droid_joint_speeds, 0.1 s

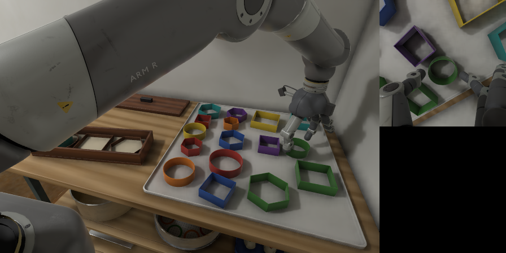R joints 41 63 4 51 -25 75 -14, 634 -473 51, 2 -2 -100, 71 -71 3, 81, tips 0 -54 176, 30 121 160, 0 51 178, -30 122 159. Torso joints 750. Base. Camera 15 -272 458, 82 21 -53, 24 -97 -2

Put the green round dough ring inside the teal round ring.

[0.00, 0.03, 0.00, 0.00, 0.01, -0.05, 0.02, 0.45, 0.000, 0.000, 0.000, 0.000, 0.000, 0.000, 0.000, 0.000, 0.000, 0.000, 0.022, -0.004, 0.000, 0.000, 0.000, 0.00]
